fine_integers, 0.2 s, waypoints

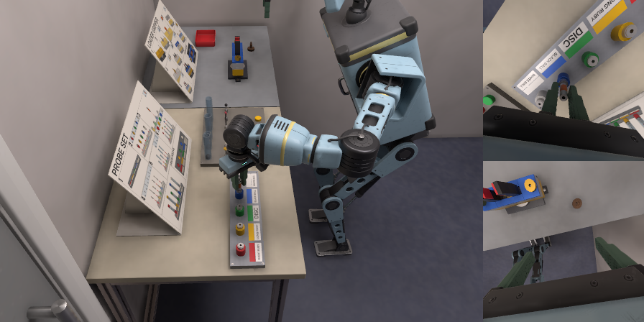R 380 -441 218, 0 0 -100, 0 -100 0, 110. L 511 456 62, 0 0 -100, 81 59 0, 19. Base. Camera 516 1237 935, -1 -71 -70, -100 2 0
38015,-44065,21786,31414,-16,39,11000,51092,45621,6198,14298,27952,39,1854,0,0,0

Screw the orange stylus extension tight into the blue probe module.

38026,-44057,21764,31414,-14,29,11000,51094,45620,6198,6712,30678,46,1854,-7,-23,-4
